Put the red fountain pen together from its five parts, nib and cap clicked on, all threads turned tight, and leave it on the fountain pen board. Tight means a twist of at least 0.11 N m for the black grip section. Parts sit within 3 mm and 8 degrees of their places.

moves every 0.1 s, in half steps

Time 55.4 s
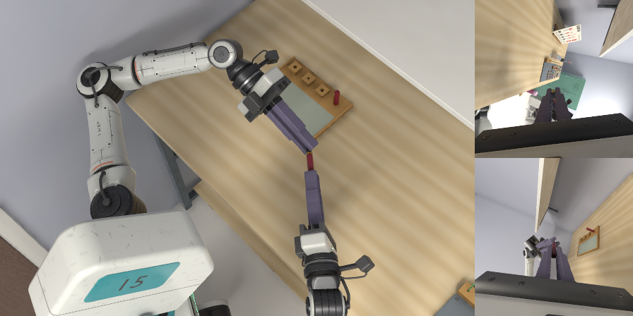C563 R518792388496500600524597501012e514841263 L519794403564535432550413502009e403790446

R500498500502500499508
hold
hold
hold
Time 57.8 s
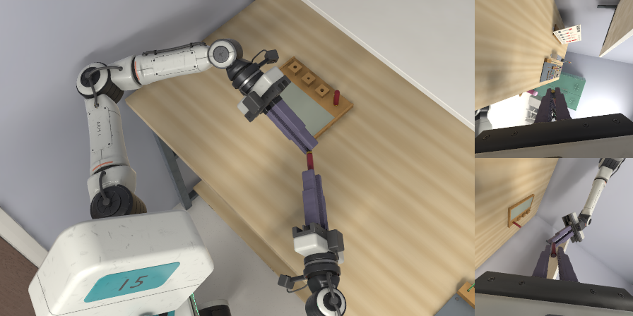C563 R518792388496500600445416497020e531797246 L519793403564535432550413502009e403790446

R500500500502500400500
R500500500502500400500
R500500500503500399500
R500500500503500399500
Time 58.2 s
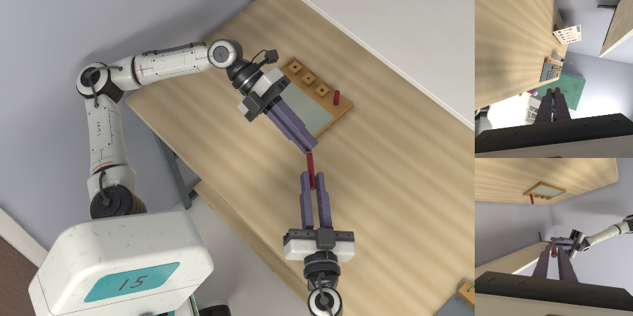C563 R518792388496500600402479496020e532791246 L519794403564535432550413502009e403790446

R500500500503500399500
R500500500503500399500
R500500500503500399500
R498500501503500399500
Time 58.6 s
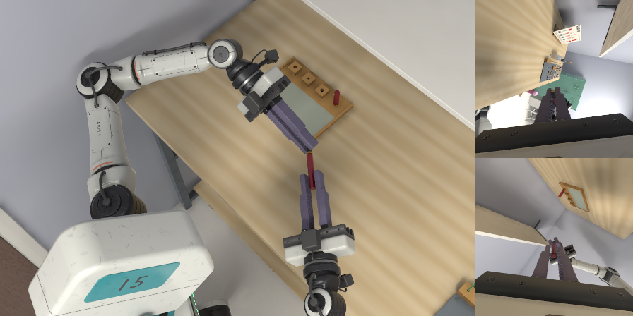C563 R518792388496500600411546497020e531785246 L519794403564535432550413502009e403790446

R500500500503500399500
R500498500503500399500
R500498500503500399500
R500500500502500400500
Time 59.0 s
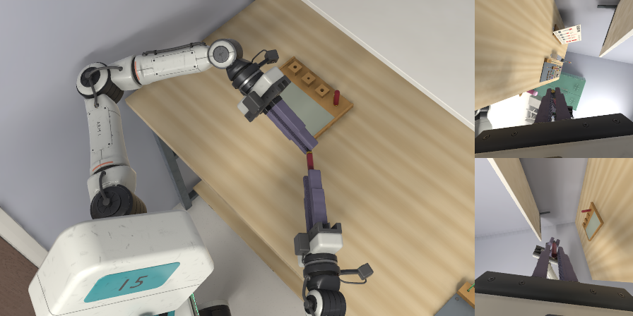C563 R518792388496500600480598500020e530776247 L519794403564535432550413502009e403790446

R500500500502500400500
R500500500502500423500
R500500500500500464500
hold
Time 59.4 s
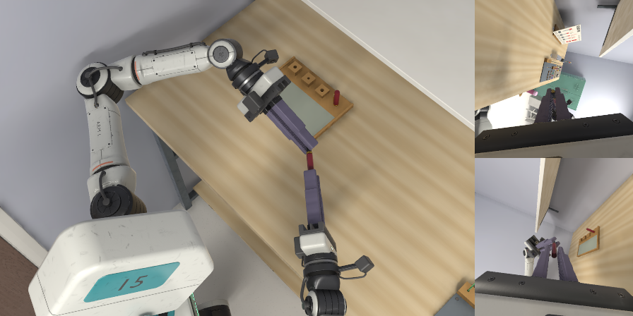C563 R518792388496500600525597501020e528767250 L519794403564535432550413502009e403790446

R500500500500500500500
R500500500501500502480
hold
hold
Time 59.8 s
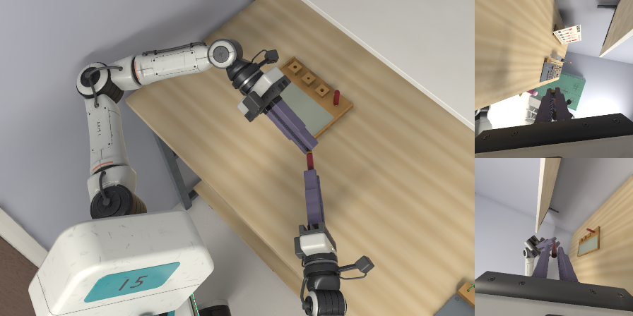C563 R518792388496499600524597502020e528768250 L519794403564535432550413502009e403790446

hold
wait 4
L500500500500500500510
L500500500500500500509
hold
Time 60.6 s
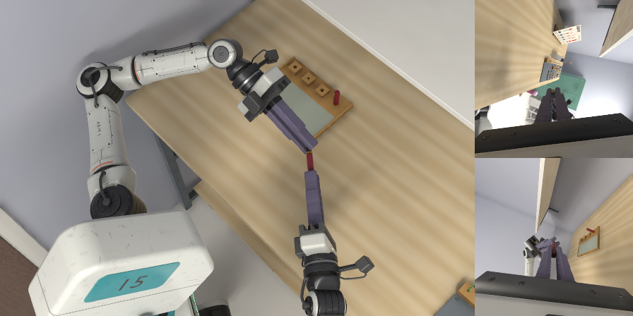C563 R518792388496500600524597501012e528767250 L519793403564535432550413502009e403790446

hold
hold
hold
L500500497
L500500493
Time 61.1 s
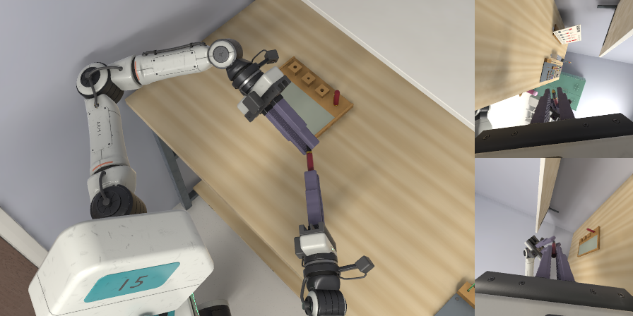C563 R518792388496499600524597502012e528768250 L519793403564535432550413502018e403790446

L500500493
hold
hold
L500500500500500500482
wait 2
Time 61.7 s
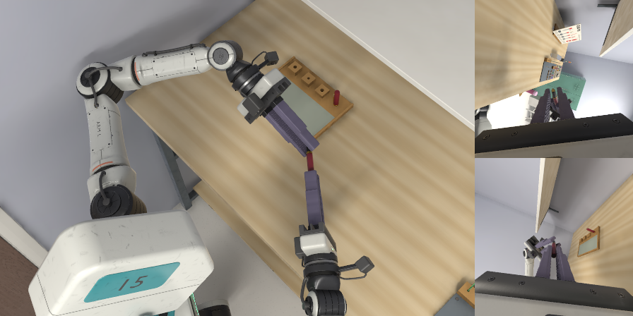C563 R518792387496499600524597501012e528768250 L519793402564535432550413502018e403790446

hold
hold
hold
R500500500499500506500
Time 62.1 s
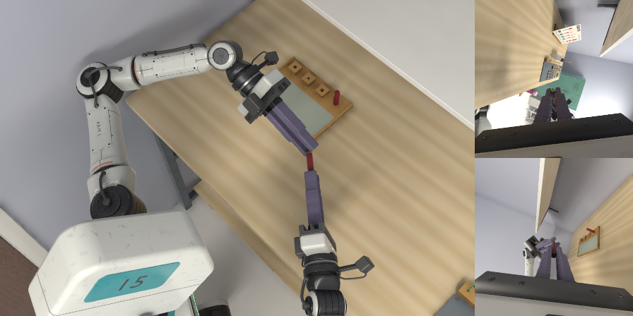C563 R518792388496500600523597501012e528768250 L519793402564535432550413502011e403790446

R500500500498500544500
R500500500497500585500
R500500500496500604500
R500500500496500606500
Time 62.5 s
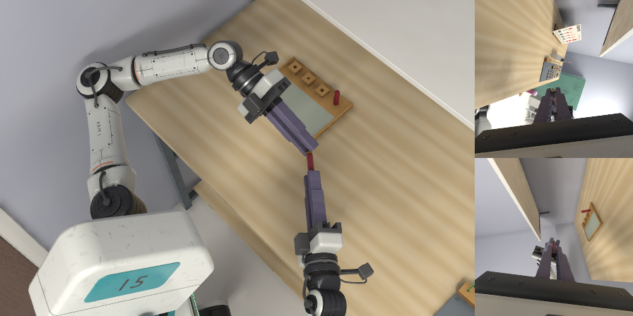C563 R518792388496500600461592498012e530775247 L519793402564535432550413502011e403790446

R500500500497500605500
R500500500497500605500
R500500500497500605500
R500500500497500605500
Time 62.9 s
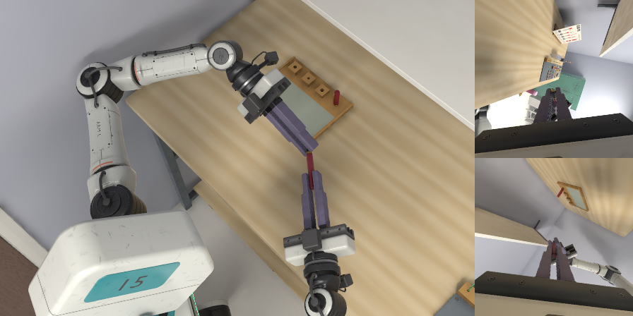C563 R518792388496500600406534496012e531785246 L519793402564535432550413502011e403790446

R500500500497500605500
R500500500497500605500
R500500500496500604500
R500500500496500604500
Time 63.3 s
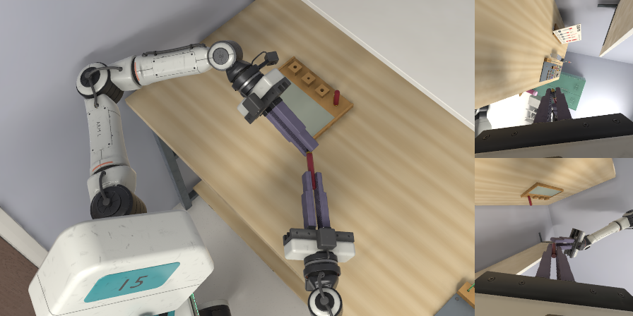C563 R518792388496500600407465496012e532791246 L519793402564535432550413502011e403790446

R500500500497500605500
R500500500497500605500
R500498500497500605500
R500498500497500605500
